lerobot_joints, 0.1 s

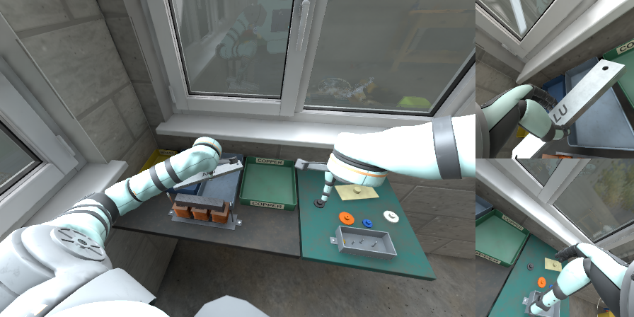R joints 122 34 -110 110 -129 70 -89, 463 6 303, 0 0 -100, 100 0 0, 81, tips 13 -10 103, 18 89 104, 3 90 105. L joints 20 51 -19 116 64 -129 127, 442 374 168, 0 0 -100, -62 -79 0, 33, tips 13 -15 104, 18 -61 106, 4 -62 105. Torso joints 308. Base. Camera 100 44 682, 62 37 -69, 49 -87 -3
{"right_j1.pos": 122.0, "right_j2.pos": 33.7, "right_j3.pos": -110.2, "right_j4.pos": 109.6, "right_j5.pos": -128.8, "right_j6.pos": 69.6, "right_j7.pos": -89.2, "right_grip.pos": 100, "right_thumb_x.pos": 12.6, "right_thumb_y.pos": -10.3, "right_thumb_z.pos": 103.3, "right_index_x.pos": 17.8, "right_index_y.pos": 89.0, "right_index_z.pos": 104.3, "right_middle_x.pos": 3.4, "right_middle_y.pos": 89.6, "right_middle_z.pos": 105.3, "left_j1.pos": 19.6, "left_j2.pos": 50.9, "left_j3.pos": -18.7, "left_j4.pos": 116.0, "left_j5.pos": 64.2, "left_j6.pos": -128.7, "left_j7.pos": 127.1, "left_grip.pos": 42, "left_thumb_x.pos": 12.9, "left_thumb_y.pos": -15.2, "left_thumb_z.pos": 104.4, "left_index_x.pos": 18.2, "left_index_y.pos": -61.0, "left_index_z.pos": 105.6, "left_middle_x.pos": 3.7, "left_middle_y.pos": -61.5, "left_middle_z.pos": 105.5, "t1.pos": 308.2, "forward.pos": 0.0, "left.pos": 0.0, "turn_left.pos": 0.0}

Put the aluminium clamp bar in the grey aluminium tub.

{"right_j1.pos": 122.0, "right_j2.pos": 33.7, "right_j3.pos": -110.2, "right_j4.pos": 109.6, "right_j5.pos": -128.8, "right_j6.pos": 69.6, "right_j7.pos": -89.2, "right_grip.pos": 100, "right_thumb_x.pos": 12.6, "right_thumb_y.pos": -10.3, "right_thumb_z.pos": 103.3, "right_index_x.pos": 17.8, "right_index_y.pos": 89.0, "right_index_z.pos": 104.3, "right_middle_x.pos": 3.4, "right_middle_y.pos": 89.6, "right_middle_z.pos": 105.3, "left_j1.pos": 26.5, "left_j2.pos": 45.2, "left_j3.pos": -19.9, "left_j4.pos": 104.7, "left_j5.pos": 62.7, "left_j6.pos": -133.3, "left_j7.pos": 133.3, "left_grip.pos": 23, "left_thumb_x.pos": 14.8, "left_thumb_y.pos": -37.1, "left_thumb_z.pos": 98.6, "left_index_x.pos": 17.6, "left_index_y.pos": -46.5, "left_index_z.pos": 102.2, "left_middle_x.pos": 3.7, "left_middle_y.pos": -53.2, "left_middle_z.pos": 103.1, "t1.pos": 308.3, "forward.pos": -0.1, "left.pos": 0.0, "turn_left.pos": 0.0}
